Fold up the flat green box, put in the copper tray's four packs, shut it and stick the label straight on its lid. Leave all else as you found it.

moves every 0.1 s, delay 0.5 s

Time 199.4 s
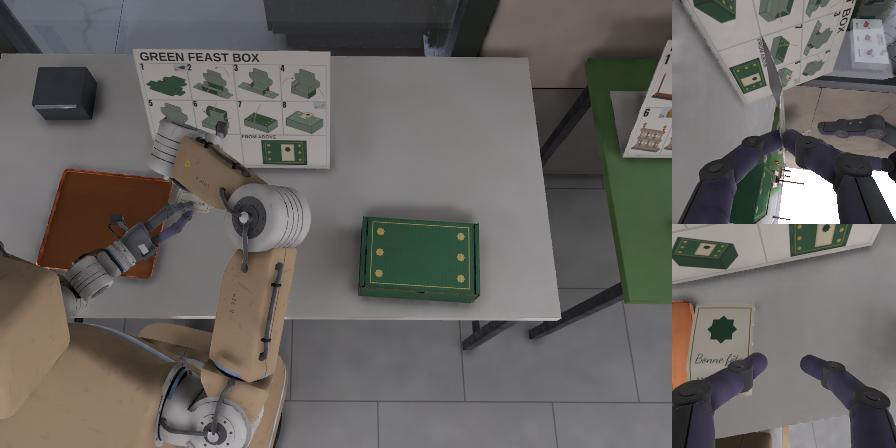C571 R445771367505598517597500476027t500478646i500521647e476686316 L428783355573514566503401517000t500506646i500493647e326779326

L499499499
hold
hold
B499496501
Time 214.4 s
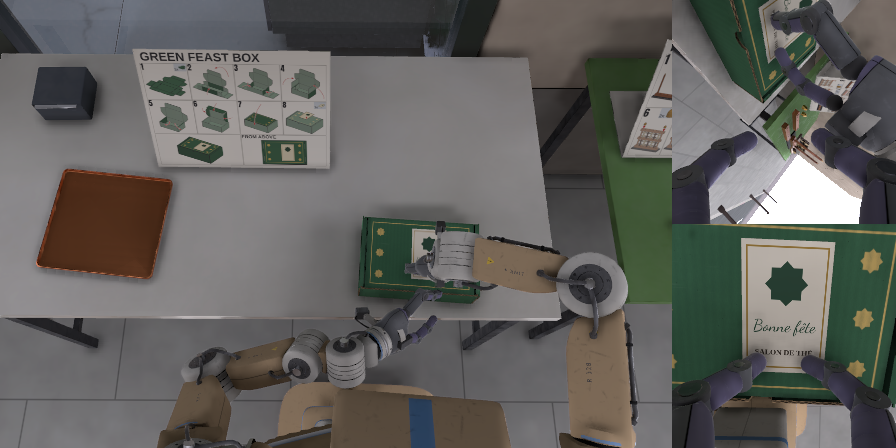C571 R550798329501598517600500494037t500473646i500527647e592703296 L547781305574546549505424564045t500531646i500470646e442780271

R499474502
R500488500
hold
hold
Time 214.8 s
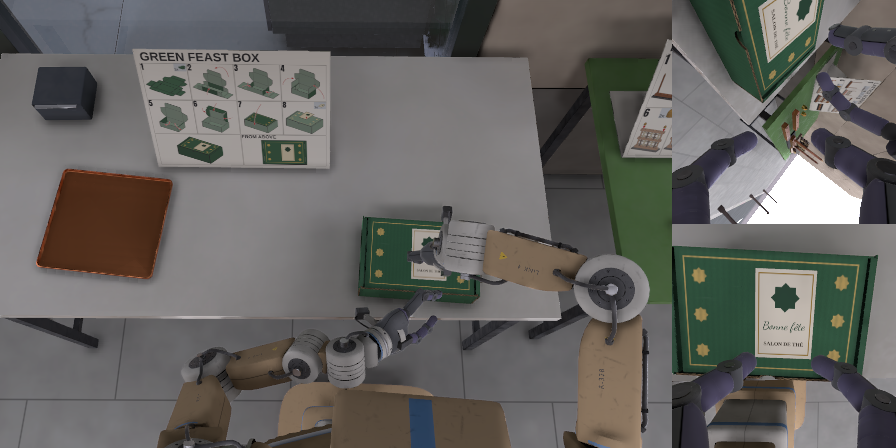C571 R551780331501598518600500494046t500468646i500531647e593692293 L547781305574546549505424564045t500531646i500470646e442780271

hold
hold
hold
R499498499
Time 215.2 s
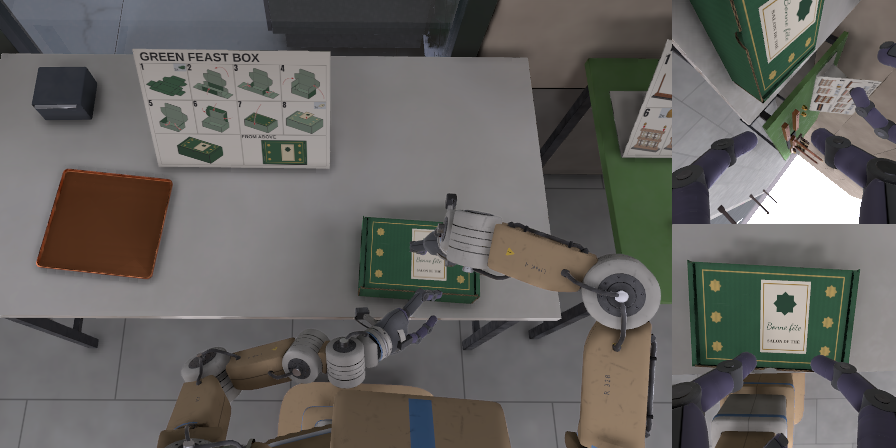C571 R551773332501598517600500494046t500468646i500531647e593688291 L547781305574546549505424564045t500531646i500470646e442780271

hold
hold
R500499499
hold
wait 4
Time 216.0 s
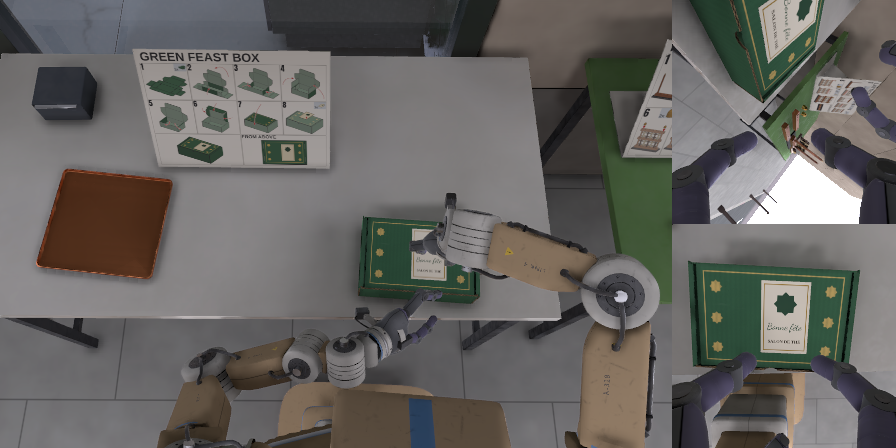C571 R550773332501598517600500494046t500468646i500531647e593688291 L547781305574546549505424564045t500531646i500470646e442780271

hold
hold
hold
hold
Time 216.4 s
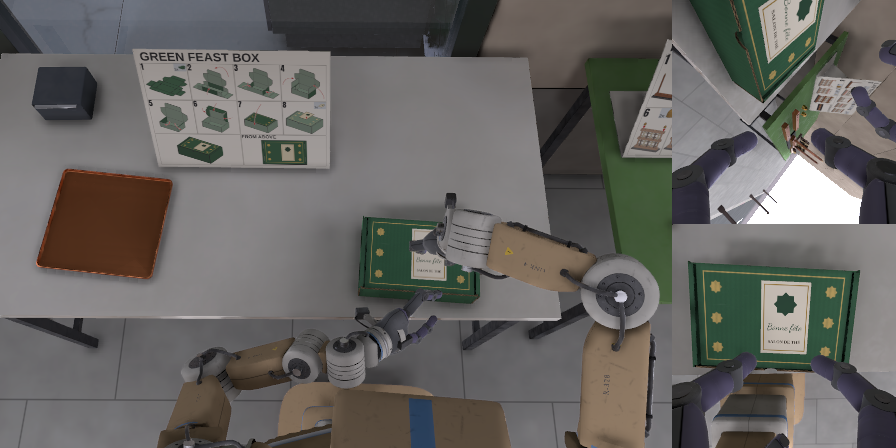C571 R550773332501598517600500494046t500468646i500531647e592688291 L547781305574546549505424564045t500531646i500470646e442780271

hold
hold
hold
hold
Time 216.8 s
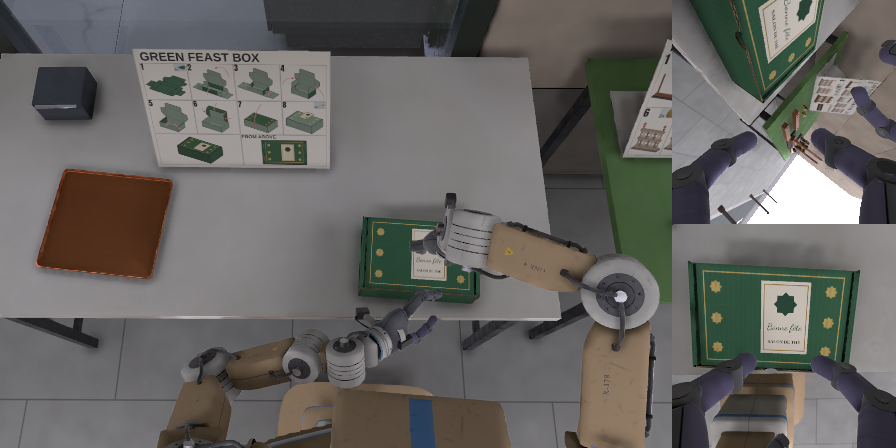C571 R550773332501598517600500494046t500468646i500531647e592688291 L547781305574546549505424564045t500531646i500470646e442780271

done
